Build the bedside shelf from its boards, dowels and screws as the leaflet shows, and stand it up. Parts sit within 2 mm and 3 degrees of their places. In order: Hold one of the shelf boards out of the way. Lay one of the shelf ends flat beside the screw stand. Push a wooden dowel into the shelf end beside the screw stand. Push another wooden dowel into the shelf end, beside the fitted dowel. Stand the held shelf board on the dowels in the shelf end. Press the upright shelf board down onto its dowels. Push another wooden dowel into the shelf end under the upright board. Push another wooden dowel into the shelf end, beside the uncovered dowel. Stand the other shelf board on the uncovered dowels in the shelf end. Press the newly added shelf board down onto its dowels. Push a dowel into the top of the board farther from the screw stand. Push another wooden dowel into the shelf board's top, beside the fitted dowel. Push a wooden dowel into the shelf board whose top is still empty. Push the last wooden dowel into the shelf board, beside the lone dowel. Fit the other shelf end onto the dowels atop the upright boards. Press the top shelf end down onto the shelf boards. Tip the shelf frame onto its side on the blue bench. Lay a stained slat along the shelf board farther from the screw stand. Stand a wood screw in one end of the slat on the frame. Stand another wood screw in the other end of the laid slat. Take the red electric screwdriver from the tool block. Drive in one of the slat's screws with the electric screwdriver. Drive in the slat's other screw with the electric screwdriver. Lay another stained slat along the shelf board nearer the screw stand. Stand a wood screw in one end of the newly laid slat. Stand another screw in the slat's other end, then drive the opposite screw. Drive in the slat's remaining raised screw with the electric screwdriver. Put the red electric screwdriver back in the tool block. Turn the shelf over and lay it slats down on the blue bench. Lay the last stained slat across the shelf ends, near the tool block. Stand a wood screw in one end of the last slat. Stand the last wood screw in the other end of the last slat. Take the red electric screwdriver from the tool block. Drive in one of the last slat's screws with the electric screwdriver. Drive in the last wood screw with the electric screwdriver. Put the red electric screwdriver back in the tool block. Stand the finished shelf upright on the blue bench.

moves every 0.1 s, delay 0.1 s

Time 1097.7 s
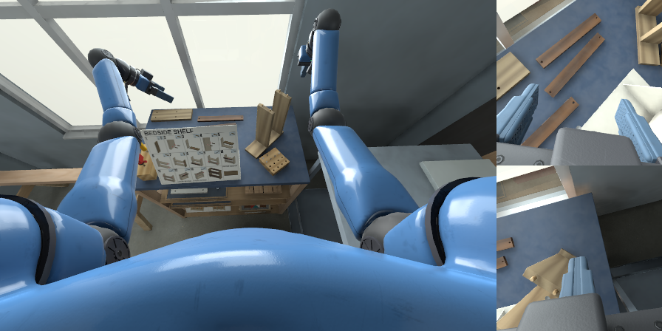C562 R562618429501593537600500498000e559595333 L406631409553580530562487423094e411595321 E498562

L455496485510500498500
L459495485510500498500
L465496487508500499500
L473497489506500500500
L485498493503500500500
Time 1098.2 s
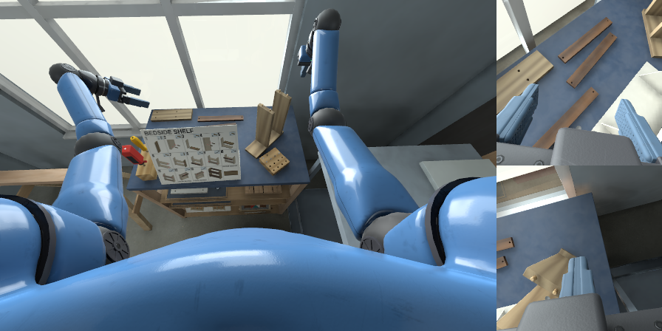C562 R562618429501593537600500498000e559595334 L384629402555572542562499421094e399597313 E498562

hold
hold
hold
L500500500
hold
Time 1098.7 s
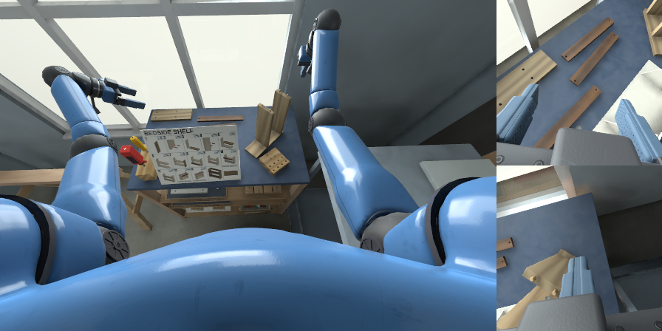C562 R562618429501593537600500498000e558595333 L381628400555571543562500421094e396597311 E498562

B499501499
B499505496
B499511493
B498516489
B497521485
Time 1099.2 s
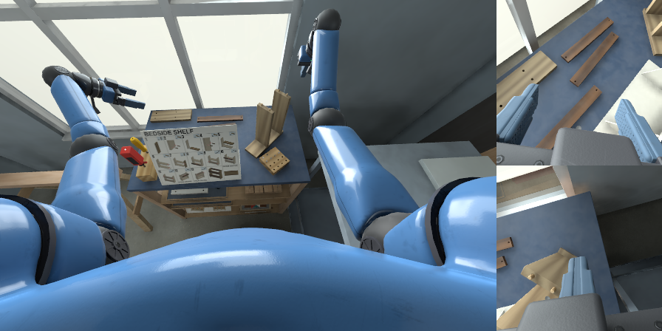C562 R562618429500593537600501498000e558595334 L381628400555571543562500421094e396597311 E498562

B496527482
B496532479
B495536475
B495540472
L500500500 B495544470
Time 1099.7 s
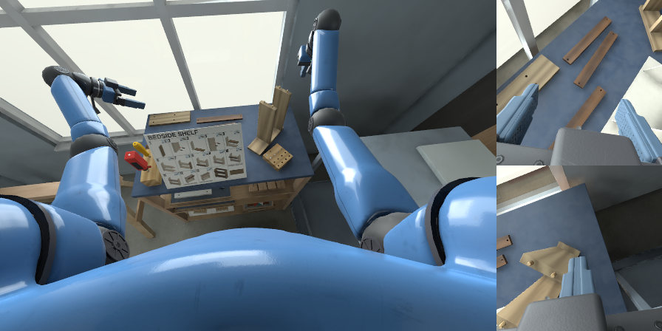C562 R562618429501593537600500498000e559595335 L381628400555571543562500421094e397597311 E498562

B494547468
B494550466
B494553463
B494555462
B493556462
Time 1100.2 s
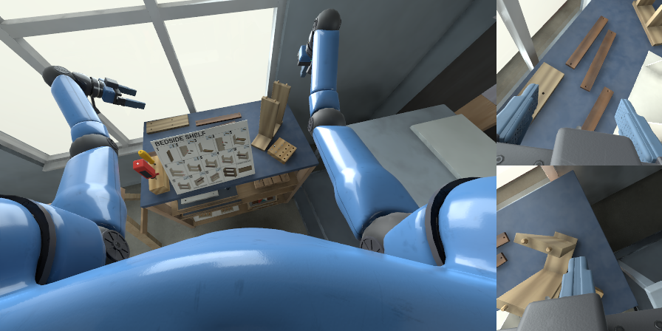C562 R562618429501593537600500498000e560595335 L381628401555571543562500421094e398597311 E498562

B493556462
B494556461
B494556461
B494556462
B494554463
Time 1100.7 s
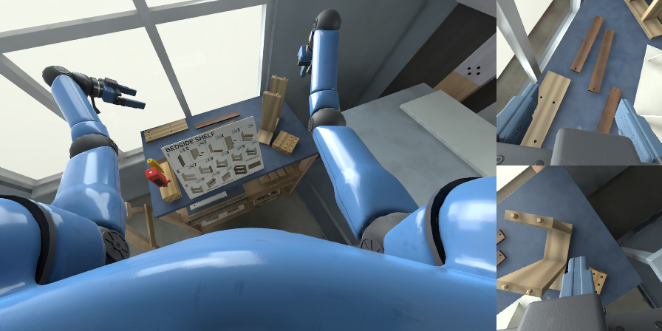C562 R562618429501593537600500498000e560595335 L381628400555571543562500421094e398597311 E498562

B494552464
B494550466
B494547468
B494543470
B495539473
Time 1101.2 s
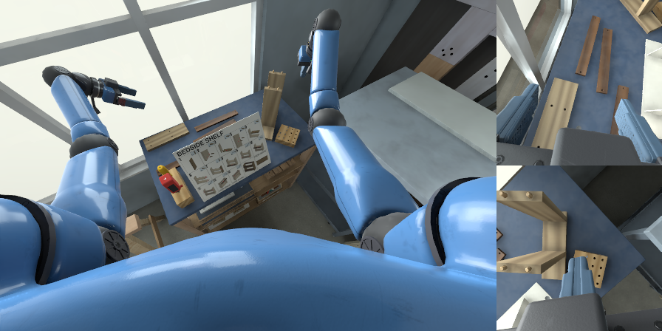C562 R563618429501593537600500498000e560595335 L381629401556571543562500421094e398597311 E498562

B496535476
B496530479
B496525483
B497520487
B498515490
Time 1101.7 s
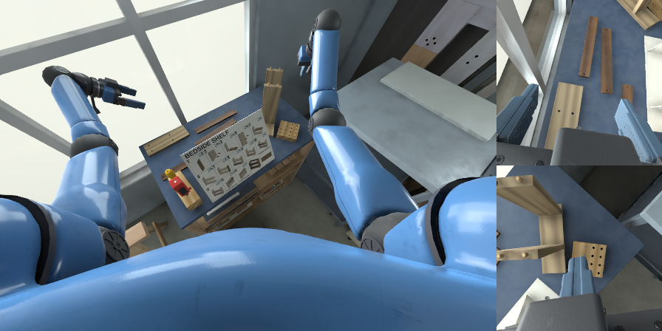C562 R563618429501593537600500498000e560595334 L381629400556571543562500421094e398597311 E498562

B499509493
hold
hold
hold
hold
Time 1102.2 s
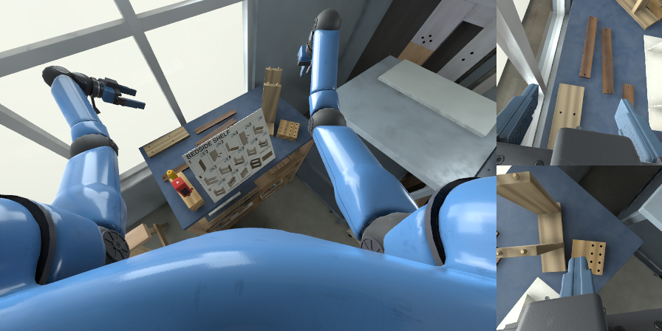C562 R562618429501593537600500498000e558595333 L381629400555571543562500421094e396597311 E498562

hold
hold
hold
hold
hold
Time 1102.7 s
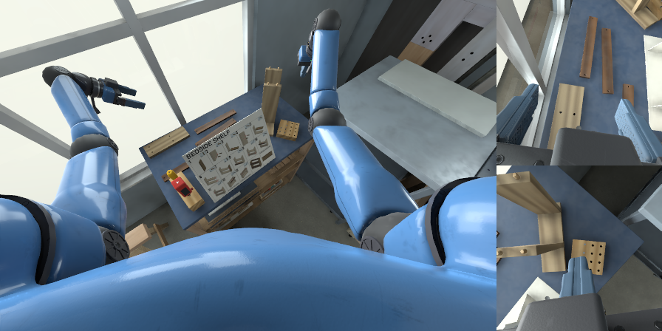C562 R562618429501593537600500498000e559595334 L381629400555571543562500421094e397597312 E498562

hold
L500500500
R500503499e500504500 L500503499e500504500
R499508499e500509500 L500508499e500509500
R500513500e500513500 L500513500e500514500
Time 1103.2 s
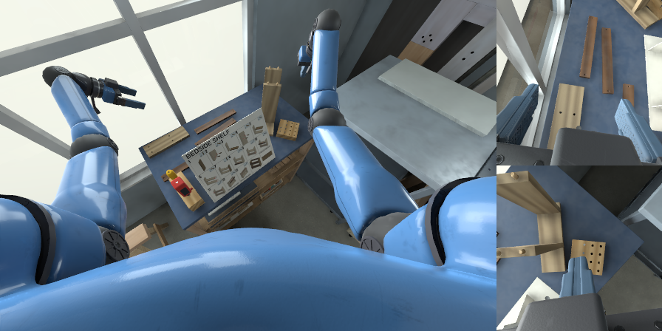C562 R562618429501593537600500498000e558594334 L381629400555571543562500421094e396596312 E498562

R500516501e500517500 L500516500e500517500
R500520500e500520500 L500520500e500520500
R500524500e500522499 L500524500e500521500
R500525500e500523499 L500524500e500521500
R500522499e500522499 L500522500e500521500
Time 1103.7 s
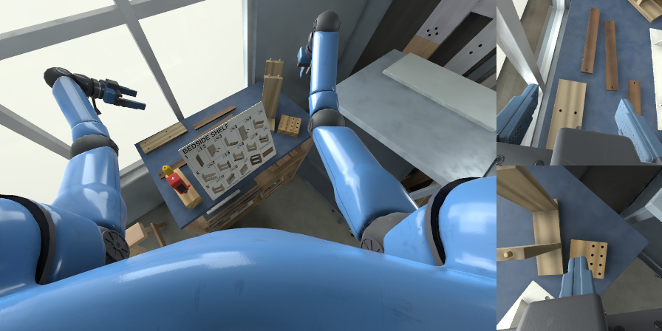C562 R562619429501593537600500498000e558594333 L381630400555571543562500421094e396596311 E498562

R500520499e500521500 L500520499e500521500
R500519500e500520500 L500519499e500520500
R500519500e500520500 L500520500e500520500
R501520500e500521500 L500520500e500521500
R501521500e500521500 L500521500e500522500
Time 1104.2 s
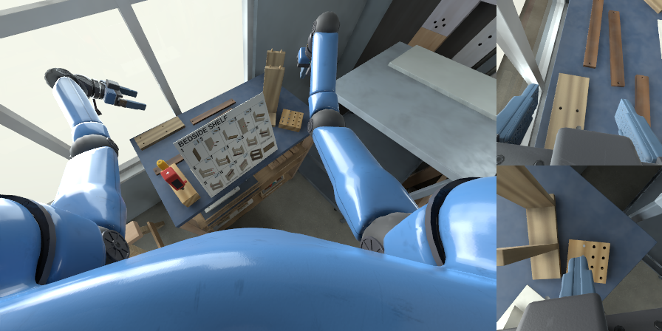C562 R562620429501593537600500498000e558594333 L381630401555571543562500421094e396596311 E498562

R500521500e500522500 L500521500e500522500
R500521499e500522500 L500521499e500522500
R500521499e500522500 L500521499e500522500
R500521500e500521500 L500521500e500521500
R500521500e500521500 L500521500e500521500
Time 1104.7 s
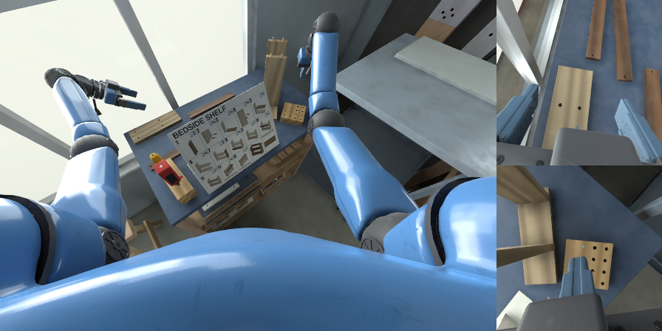C562 R562620429501593537600500498000e559594333 L381630400555571543562500421094e396596311 E498562

R500519500e500520500 L501519500e500521500
R500519499e500520500 L501519499e500521500
R500519499e500520500 L500519499e500520500
R500520499e500520500 L500519500e500520500
R500520500e500520500 L500520500e500520500
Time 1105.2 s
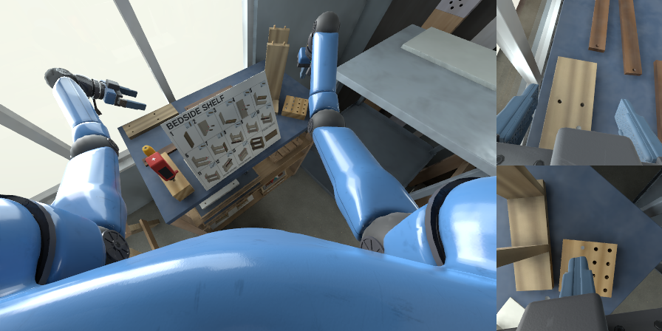C562 R562620429501593537600500498000e558596333 L381630400555571543562500421094e396597311 E498562

R500520500e500520500 L500520500e500520500
R500520500e500520500 L500520500e500520500
R500519500e500520500 L500520500e500520500
R500519500e500520500 L500519499e500521500
R500517499e500519500 L500516499e500520500
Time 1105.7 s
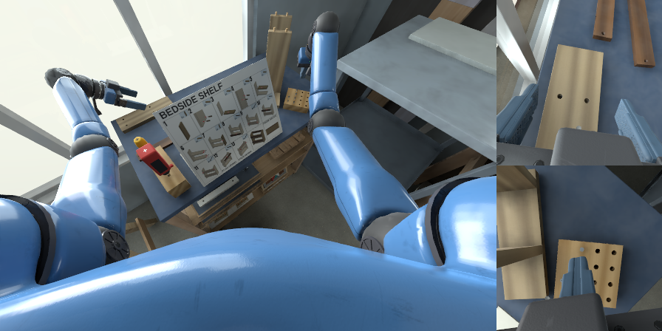C562 R562619429501593537600500498000e558594333 L381630401555571543562500421094e396596311 E498562

R500513499e500517501 L500513500e500518500
R500508500e500511501 L500509500e500512500
R500504500
hold
hold
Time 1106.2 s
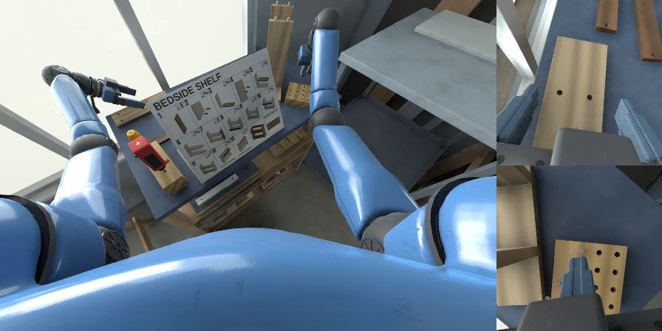C562 R562618429501593537600500498000e559595333 L381628400555571543562500421094e396597311 E498562

hold
hold
L501502503
L502502505500499500500
hold
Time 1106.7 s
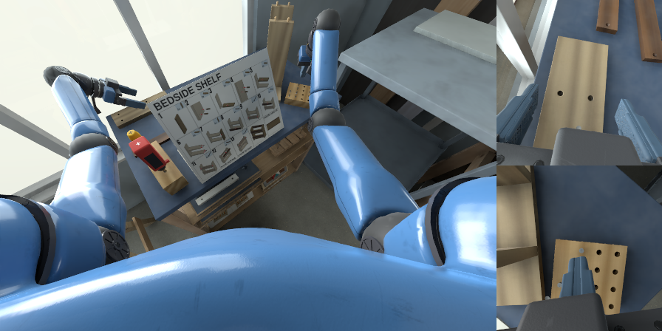C562 R562618429501593537600500498000e559595334 L382629401555571544562500421094e396596312 E498562

hold
L500500500
hold
L500502500
L499511500
L499520499
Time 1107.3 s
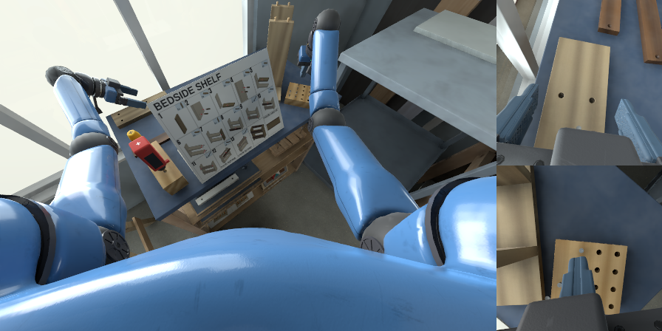C562 R562618429501593537600500498000e558595334 L382630402555571544562500422094e397596312 E498562

L499519499501500499500
L499514500
L500511500500500500500
L500510499
L501506499
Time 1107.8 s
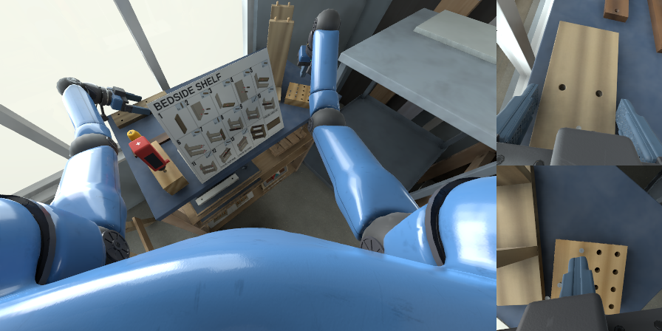C562 R562618429501593537600500498000e558595334 L381639402556570544562500422094e396597312 E498562

hold
L500500500
L500500500500500500460
L500499500500500500460
L500499500500500500460
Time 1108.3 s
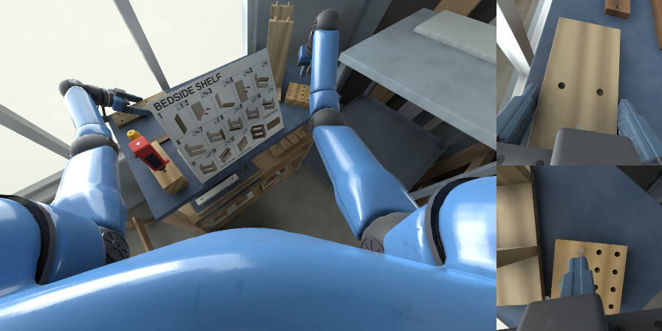C562 R562618429501593537600500498000e558595334 L381640402556570544562500422094e397597312 E498562

L500500500500500500460
L500500500500500500490
L500500499500500500490
L500498499500500500490
L500492500
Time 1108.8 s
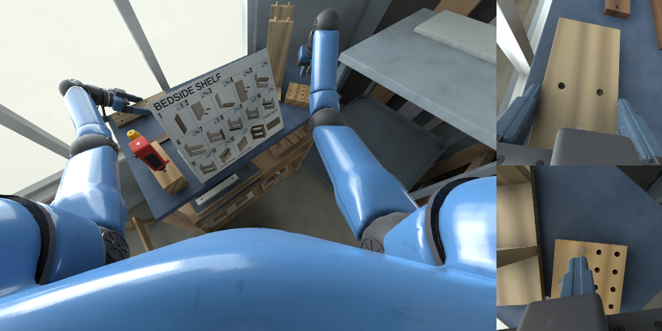C562 R562618429501593537600500498000e558595333 L381640402556570544562500422089e397597312 E498562

L500485500
R501499499 L500481500
L500483499
L500489499
L500496500
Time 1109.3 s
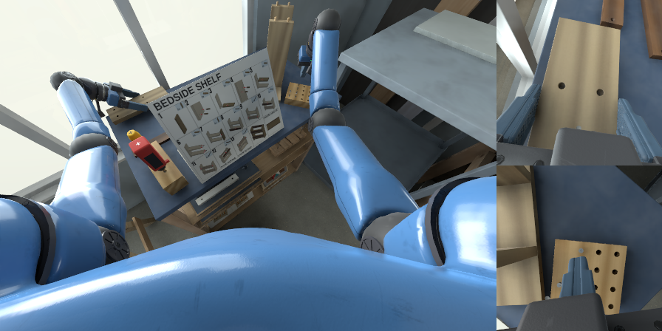C562 R562618429501593537600500498000e558595334 L381633402555571544562500422089e396596312 E498562

hold
hold
hold
R500497499 L500496499
R500494499e500495500 L500493499e500496500
R500490500e500490500 L500490499e500491500
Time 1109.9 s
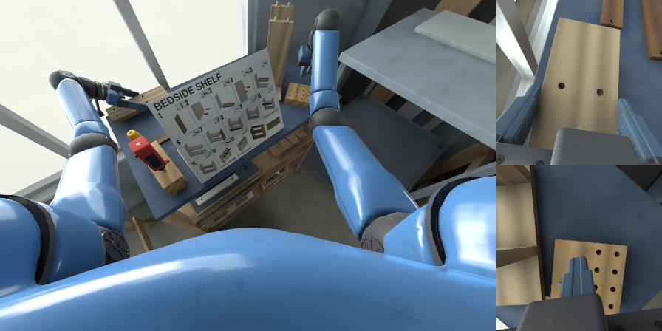C562 R562618429501593537600500498000e559595333 L381632402556570544562500422089e396596312 E498562

R500487499e500486500 L500486499e500486500
R501483499e500484500 L500483499e500483500
R501479499e500481500 L500479499e500481500
R500477499e500479501 L501476499e500480500
R500474500e500477501 L501473500e500479500
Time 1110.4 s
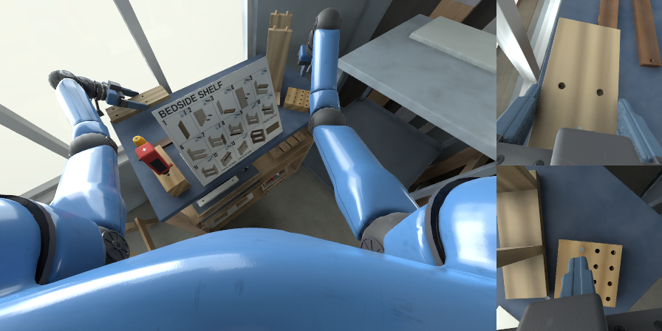C562 R562617429501593537600500498000e559594334 L381632402556570544562500422089e396596312 E498562

R500477500e500478501 L500476500e500480500
R500480499e500481500 L500479499e500481500
R500481499e500481500 L500480499e500481500
R501480500e500480500 L500480500e500480500
R501481500e500481500 L500481500e500480500
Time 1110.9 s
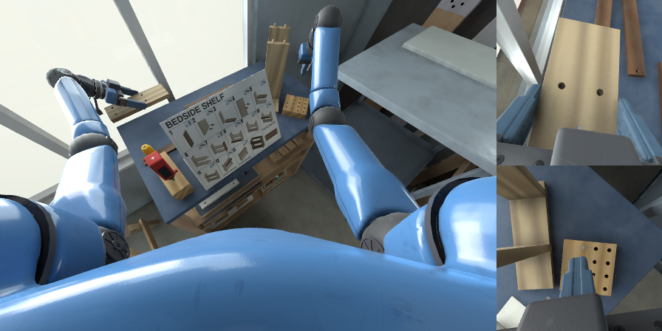C562 R562616429501593537600500498000e559594334 L381631402556570544562500422089e396596312 E498562

R500480499e500481500 L500479499e500481500
R500480499e500481500 L500479499e500481500
R500481499e500481500 L500481499e500481500
R500480499e500480500 L500479500e500480500
R500480500e500480500 L500479500e500480500
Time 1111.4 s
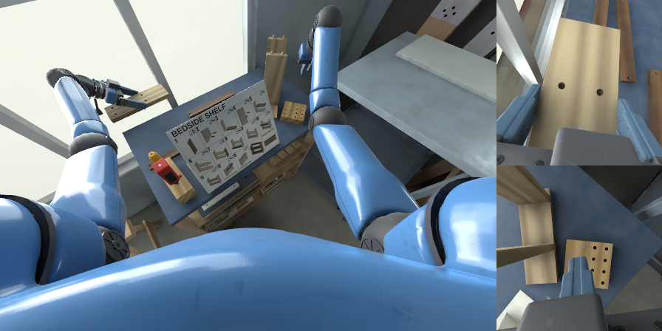C562 R562616429501593537600500498000e559594334 L381631402556570544562500422089e396596312 E498562

R501480500e500480500 L500480499e500481500
R501480499e500481500 L500480499e500481500
R500480499e500481500 L500480499e500481500
R500481499e500481500 L500480499e500481500
R500480499e500480500 L500479499e500481500
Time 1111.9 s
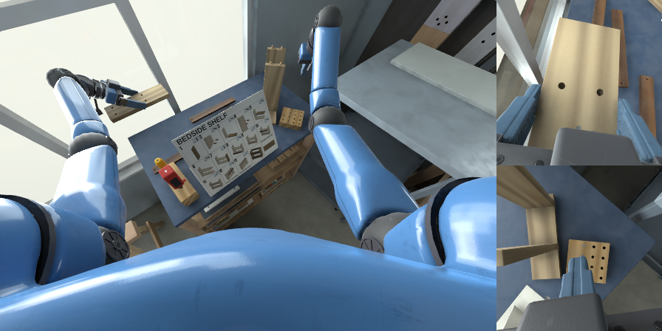C562 R562616429501593537600500498000e559594334 L381631402556570544562500422089e396596312 E498562

R500480500e500480500 L500479500e500480500
R500480500e500481500 L501480500e500481500
R501481499e500482500 L501481499e500482500
R501480499e500481500 L500479499e500481500
R500481499e500481500 L500479499e500480500
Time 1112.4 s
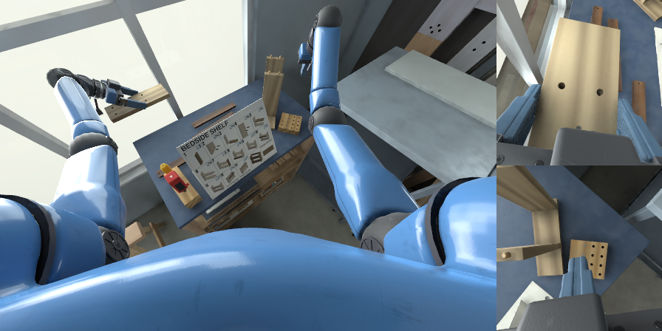C562 R562616429501593537600500498000e559594334 L382631402556570544562500422089e396596312 E498562

R500480499e500480500 L500480499e500480500
R500479499e500479500 L500479499e500480500
R501479500e500480500 L500478500e500479500
R501481500e500481500 L500480500e500480500
R500481499e500481500 L500480499e500481500
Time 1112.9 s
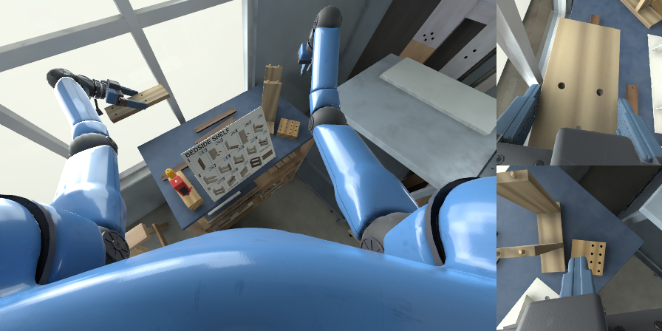C562 R562616429501593537600500498000e559594334 L381631402556570544562500422089e396596312 E498562

R500480499e500480500 L500479499e500481500
R500480499e500480500 L500479499e500481500
R500480499e500481500 L501480499e500481500
R500481499e500481500 L501481499e500481500
R501484499e500482499 L500483500e500480500
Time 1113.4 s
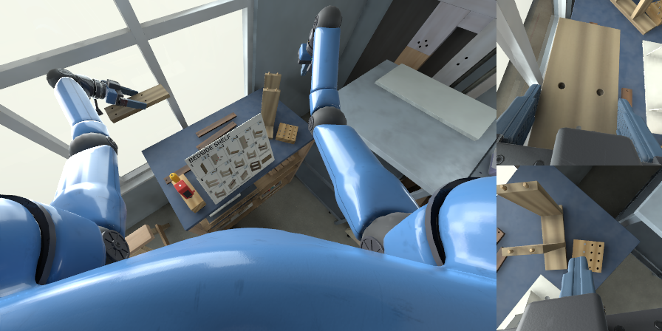C562 R562616429501593537600500498000e559593334 L381631402556570544562500422089e397595312 E498562

R501487499e500485499 L500486500e500483500
R500491500e500490499 L500490499e500489500
R500495500 L500495499e500495500
hold
L500498500
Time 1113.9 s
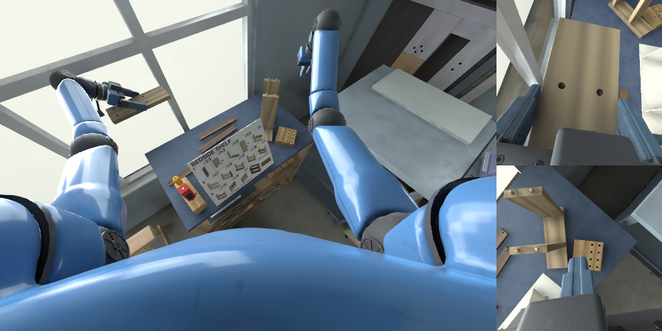C562 R562618429501593537600500498000e558595334 L381633402556570544562500422089e396596312 E498562

hold
hold
hold
B501499500
B503496500
B506492500
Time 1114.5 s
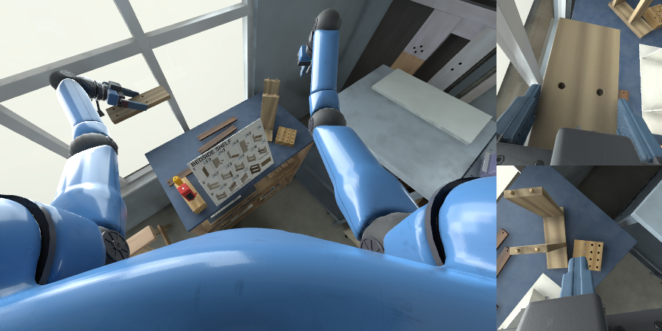C562 R562618429501593537600500498000e559595334 L381633402556570544562500422089e397596312 E498562

B509487500
B513482500
B516477500
B518474500
B520471500
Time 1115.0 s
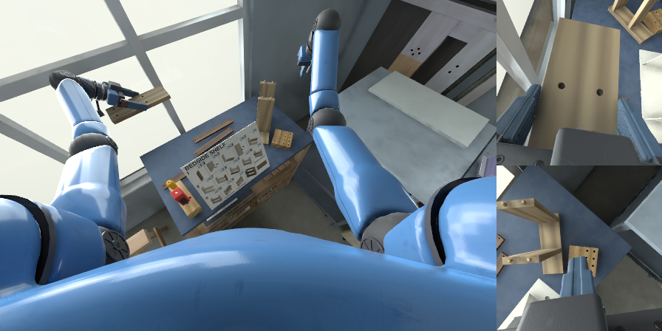C562 R563618429501593537600500498000e559595334 L382633402556570544562500422089e397596312 E498562

B523468500
B525465500
B526463500
B527462500
B527461500
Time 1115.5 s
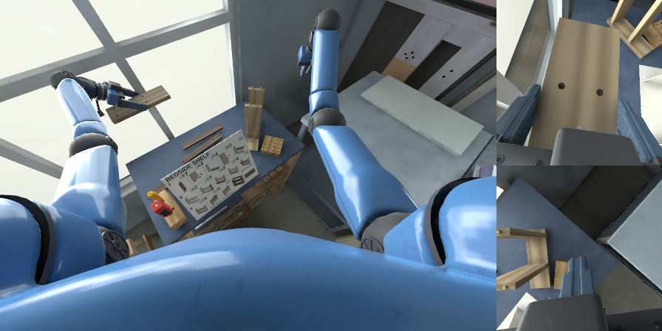C562 R563618429501593537600500498000e559595334 L382633402556570544562500422089e397596312 E498562

B528461500
B528461500
B527462500
B525463500
B524466500
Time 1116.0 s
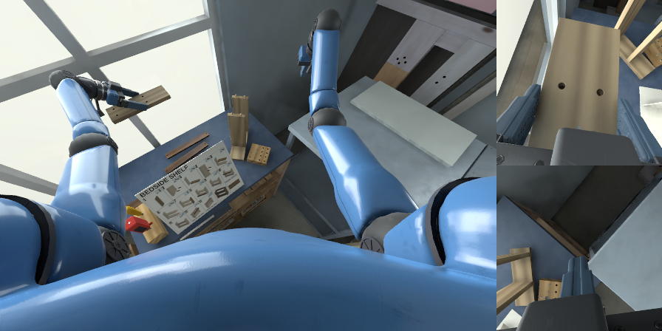C562 R562618429501593537600500498000e558595333 L381633402556570544562500422089e396596312 E498562

B523469500
B521471500
B518474500
B515479500
B512483500
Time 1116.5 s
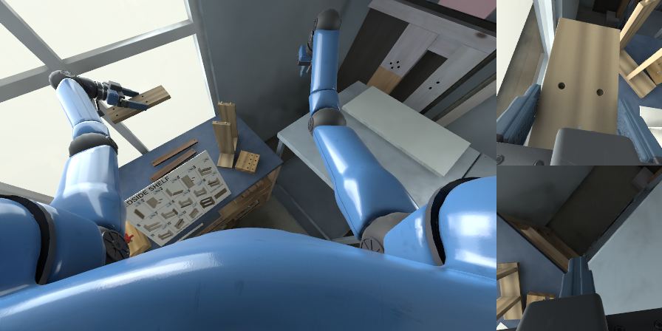C562 R562618429500593537600500498000e558595333 L381633402556571544562500422089e396596311 E498562

B509487500
B506492501
hold
hold
hold
